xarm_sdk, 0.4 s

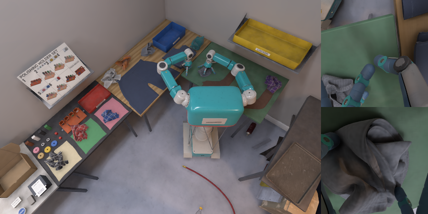R 514 -6 820, -15 7 -99, -87 47 16, 98, tips 0 -61 120, 96 0 109, 0 50 123, -95 0 109. L 493 198 895, 0 1 -100, 11 99 1, 3, tips 0 8 123, 96 0 109, 0 -8 123, -96 0 109. Base. Camera -681 310 2350, 45 9 -89, 4 -100 -8
right.set_servo_cartesian([514.2, -6.0, 820.3, 170.6, -0.5, -118.5])
right.set_gripper_position(659)
right.move_thumb(0.0, -61.1, 120.4)
right.move_index(95.6, 0.0, 109.1)
right.move_middle(0.0, 50.1, 122.9)
right.move_ring(-95.3, 0.0, 109.5)
left.set_servo_cartesian([493.0, 198.3, 895.4, 179.5, -0.1, 173.6])
left.set_gripper_position(21)
left.move_thumb(0.0, 8.2, 123.2)
left.move_index(95.6, 0.0, 108.8)
left.move_middle(0.0, -8.3, 122.9)
left.move_ring(-95.9, 0.0, 108.9)
base.move(0.0, 0.0, 0.0)

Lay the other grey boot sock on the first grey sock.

right.set_servo_cartesian([508.9, -3.2, 819.9, 172.2, -0.4, -118.5])
right.set_gripper_position(193)
right.move_thumb(0.0, -27.1, 119.4)
right.move_index(90.6, 0.0, 113.2)
right.move_middle(0.0, 9.6, 111.9)
right.move_ring(-90.5, 0.0, 113.7)
left.set_servo_cartesian([493.0, 198.5, 895.3, 179.5, -0.1, 173.6])
left.set_gripper_position(26)
left.move_thumb(0.0, 8.4, 123.3)
left.move_index(95.9, 0.0, 108.5)
left.move_middle(0.0, -9.0, 123.1)
left.move_ring(-96.2, 0.0, 108.6)
